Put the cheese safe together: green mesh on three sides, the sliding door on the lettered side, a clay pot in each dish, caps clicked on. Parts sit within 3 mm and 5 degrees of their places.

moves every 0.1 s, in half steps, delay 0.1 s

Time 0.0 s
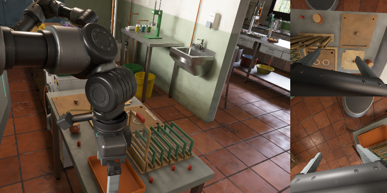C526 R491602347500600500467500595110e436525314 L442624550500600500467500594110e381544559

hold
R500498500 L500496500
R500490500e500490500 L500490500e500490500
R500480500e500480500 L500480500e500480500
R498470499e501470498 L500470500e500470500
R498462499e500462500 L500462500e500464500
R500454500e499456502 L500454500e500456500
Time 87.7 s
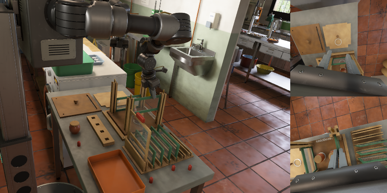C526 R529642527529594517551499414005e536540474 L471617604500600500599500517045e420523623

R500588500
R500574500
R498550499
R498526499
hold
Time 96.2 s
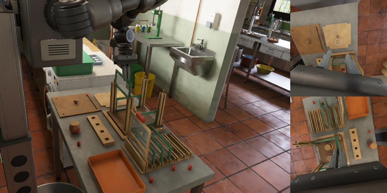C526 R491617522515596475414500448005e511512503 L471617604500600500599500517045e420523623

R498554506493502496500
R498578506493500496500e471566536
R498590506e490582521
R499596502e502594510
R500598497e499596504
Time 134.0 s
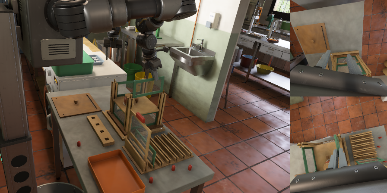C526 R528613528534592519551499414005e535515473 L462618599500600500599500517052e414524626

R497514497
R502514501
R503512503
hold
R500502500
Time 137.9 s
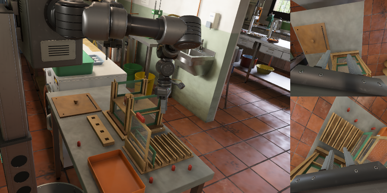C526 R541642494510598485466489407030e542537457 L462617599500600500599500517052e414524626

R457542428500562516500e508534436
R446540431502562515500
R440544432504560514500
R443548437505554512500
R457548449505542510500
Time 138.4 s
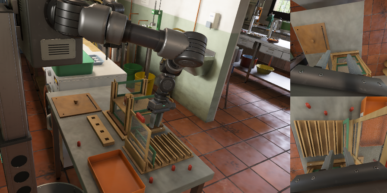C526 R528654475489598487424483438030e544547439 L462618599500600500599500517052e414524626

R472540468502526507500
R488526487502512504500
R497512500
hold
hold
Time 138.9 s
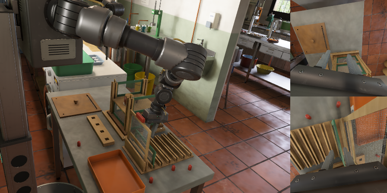C526 R524661470483598491415481451030e543555429 L462617599500600500599500517052e414524626

hold
hold
R497516497
R494532495498498499500
R492536493
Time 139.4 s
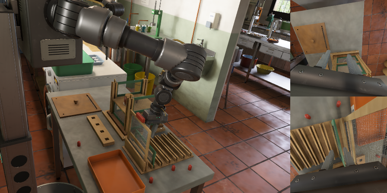C526 R523663469483598491415481451030e543555429 L462617598500600500599500517052e414524626

R494528498500500500470
R497518497
R498508499
hold
hold
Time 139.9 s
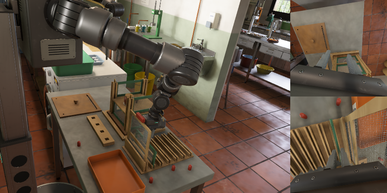C526 R522668469483598490415481451008e541560430 L462617598500600500599500517052e414524626

hold
hold
hold
R503476503
R509450505e510464498
R512430508e513450498
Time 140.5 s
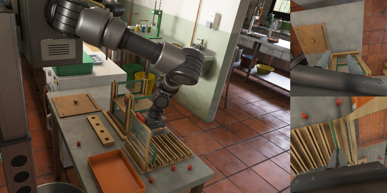C526 R523666469484598491415482451006e542559429 L462617599500600500599501517052e414524626

R509424505e511450494
R507408504500500500500e510442482
R503394503501500498500e510428477
R500378506503500497500
R495370509503500497500
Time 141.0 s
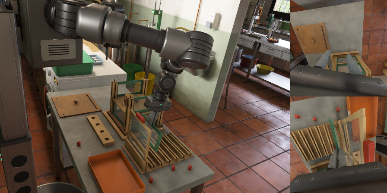C526 R525642471485598492415483450005e545544426 L462618599499600500599501517052e414524626

R489368519504500495500e500402497
R481370531504498495500e497394516
R468378549504498495500e493396539
R459388565504500495500e487400558
R449406583504500495500e485412578
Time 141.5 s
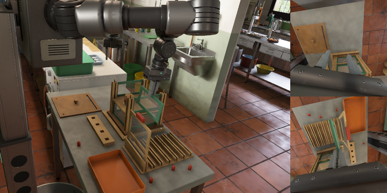C526 R520610478489599496415489449005e544520426 L462617598499600500599501517052e414524626

R440422593505500497500e479430594
R433442604505500497500
R429456608507500495500
R428478613505500494500
R428498613504500495500
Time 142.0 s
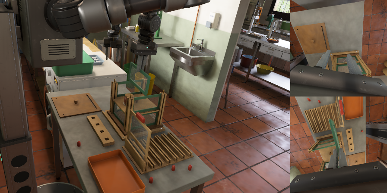C526 R504593504494600500414495449005e539503451 L462617599500600500599500517052e414524626

R428520613505500497500e453510626
R432538605505498497500e451526619
R446556580505498497500e458538596
R467560550
R486546522
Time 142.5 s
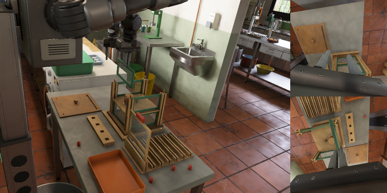C526 R487602529497600503414499448005e527507482 L462618599500600500599500517052e414524626

R498524506503500500500
R503510497
hold
hold
hold
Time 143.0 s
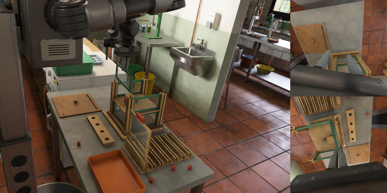C526 R487606530497600505414500448005e526512486 L462617598500600500599500517052e414524626

hold
R502514501
R500530500499502502500
R500534500
R500524500
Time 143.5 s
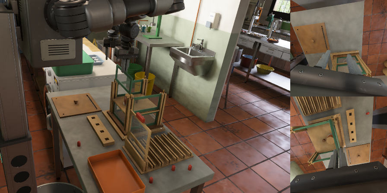C526 R487610531497600504414499449005e526514487 L462617599500600500599500517052e414524626

R501516498
R502510494
R502510494
R500514497
R499514502
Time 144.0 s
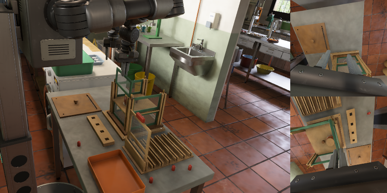C526 R487614530497600504414499449005e527518487 L462617599500600500599500517052e414524626

R499512502
R499506502
R499502502
hold
hold
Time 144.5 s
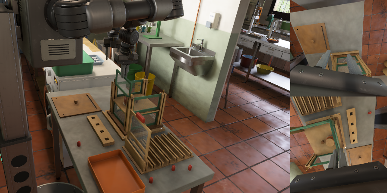C526 R487616530497600504414499449005e527520488 L462617599500600500599500517052e414524626

R497522503495500496500
R496546505491500495500
R496568505493500496500
R499576504e489554519
R500570500
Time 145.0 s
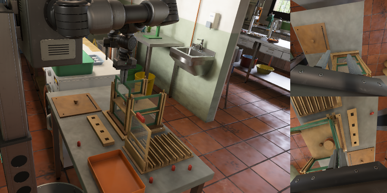C526 R486627531499600499414499449005e524526493 L462617599500600500599500517052e414524626

R501556498
R500536497
R500520497
R500506500
hold
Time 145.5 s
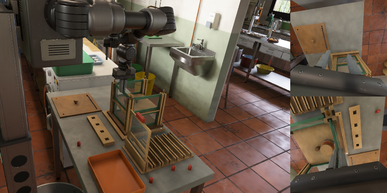C526 R486637531499600500414499449005e523536494 L462617598500600500599500517052e414524626

R500500500
hold
hold
R498500499500500500514
hold
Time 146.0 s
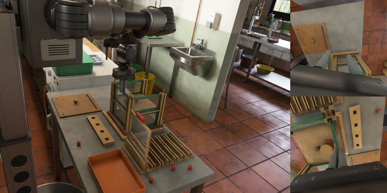C526 R486638531499600500414499449005e523536494 L462617599500600500599500517052e414524626

hold
R500500500
hold
hold
R501486498 L490510494
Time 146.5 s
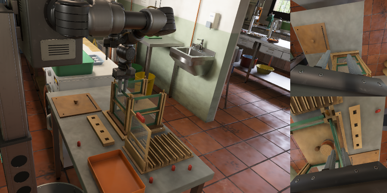C526 R486638531499600500414499449019e523536494 L462617599500600500599500517052e414524626

R501462496 L472528486
R513442476500498500500 L447552475
R532438445500496500500e538442448 L428572464
R550446416500494500521 L418584457
R561460397500492500500 L416586456
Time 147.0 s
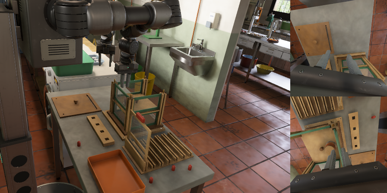C526 R491626524499600500415499448019e527528489 L451629593500600500599500517052e411531628

R565474387500490500500 L416586456
R567482384498490499500e550476382 L413586456e472570502
R565484387498490499500e544478374 L413588456
R563486388500490500500e534482367 L415590457
R563486388500490500500 L418594460
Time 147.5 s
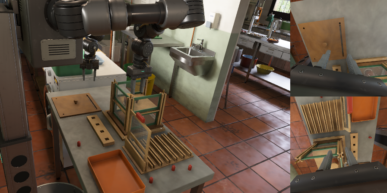C526 R507620496500600500420500440040e541520460 L429652582499600500599501517052e404549628

R562486390500492500500 L424596463
R555488404498494499500 L438592470
R542492428 L457580479
R524494460497498500500 L478558492
R509498487 L491534498
